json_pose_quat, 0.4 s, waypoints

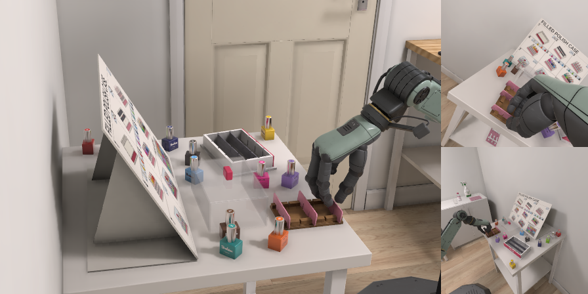R 442 176 40, 7 0 -100, 100 -1 7, 9, tips 19 42 148, 30 69 150, 9 70 150, -13 49 79. Base. Camera 916 1152 632, -22 -88 -42, -97 23 2
{"arm": {"position": [0.442, 0.176, 0.040], "rotation": [0.024, 0.709, 0.705, 0.024], "gripper": 0.009, "thumb": [0.019, 0.042, 0.148], "index": [0.030, 0.069, 0.150], "middle": [0.009, 0.070, 0.150], "ring": [-0.013, 0.049, 0.079]}, "base": [0.000, 0.000, 0.000]}

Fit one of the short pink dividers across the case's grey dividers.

{"arm": {"position": [0.442, 0.176, 0.036], "rotation": [0.024, 0.705, 0.708, 0.025], "gripper": 0.004, "thumb": [0.019, 0.045, 0.148], "index": [0.030, 0.066, 0.150], "middle": [0.009, 0.066, 0.150]}, "base": [-0.001, 0.000, 0.000]}
